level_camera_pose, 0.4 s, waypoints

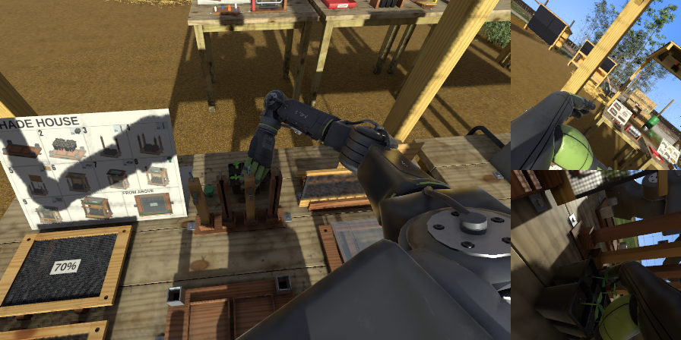R -19 558 440, -56 82 -15, 13 -9 -99, 96, tips 15 -12 123, 21 106 124, 4 106 125, -13 107 122, -28 104 102. L -503 85 171, 62 14 78, 76 17 -63, 96, tips 15 12 123, 21 -106 124, 4 -106 125, -13 -107 122, -28 -104 102. Base. Head -31 51. Camera 606, 0 77 63, 100 0 0
R495639360444582485513491401096t500500500i500500500m500500500r500500500l500500500 L374521293562514578576517437096t500500500i500500500m500500500r500500500l500500500 B500500500 E500500

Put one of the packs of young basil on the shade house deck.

R495639360444582485512491401080t500512501i500488501m500488500r500488500l500491505 E501500
